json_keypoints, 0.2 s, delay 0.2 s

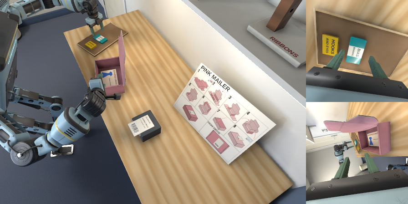R 577 -202 998, 9 91 -40, 1 -41 -91, 44. L 538 405 834, 0 0 -100, 76 65 0, 71. Base. Camera 712 -805 1694, 10 53 -84, 98 -19 0
{"right": {"points": [566.7, -311.0, 1045.9, 576.9, -188.7, 1026.8, 577.7, -214.6, 968.4]}, "left": {"points": [537.9, 405.4, 953.6, 572.3, 435.1, 833.6, 503.1, 375.9, 833.6]}, "base": [0.0, 0.0, 0.000]}

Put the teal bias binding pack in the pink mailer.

{"right": {"points": [566.8, -310.9, 1046.0, 576.9, -188.6, 1026.8, 577.8, -214.5, 968.5]}, "left": {"points": [540.7, 398.7, 920.8, 575.9, 427.5, 800.8, 505.2, 370.1, 800.9]}, "base": [0.2, 0.0, 0.000]}
